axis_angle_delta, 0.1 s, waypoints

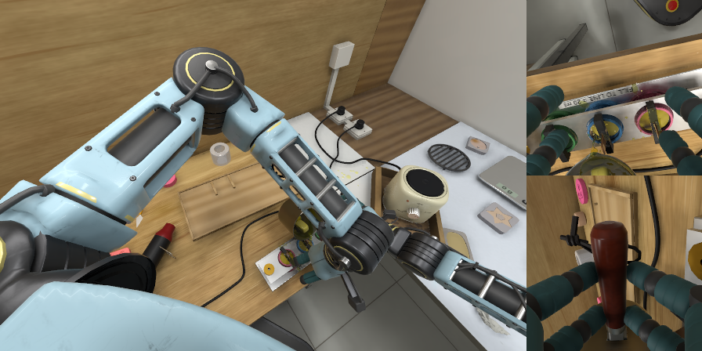R 475 -8 104, 41 81 -42, -33 -29 -90, 15, tips 18 -16 131, 19 16 130, -19 14 130, -19 -13 131. L 311 -18 106, 10 10 -99, -68 73 1, 70, tips 19 43 131, 19 -43 131, -19 -43 131, -19 43 131. Base. Head 26 51. Camera 122 32 627, 56 27 -78, 44 -90 0

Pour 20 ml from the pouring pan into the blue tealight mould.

right position: 0.0 0.0 0.1; rotation: 0.99 0.17 0.00 1.0; gripper: 0.0; thumb: 0.0 2.6 -1.3; index: 0.0 -3.9 -2.9; middle: 0.0 -3.8 -2.7; ring: 0.0 3.4 -2.2
left position: 0.0 0.0 -0.1; rotation: -0.51 -0.17 0.85 0.4; gripper: 7.0; thumb: 0.0 0.0 0.0; index: 0.0 0.0 0.0; middle: 0.0 -0.1 0.0; ring: 0.0 0.0 0.0
base: 0.0 0.0 0.0
head: -0.6 -0.3
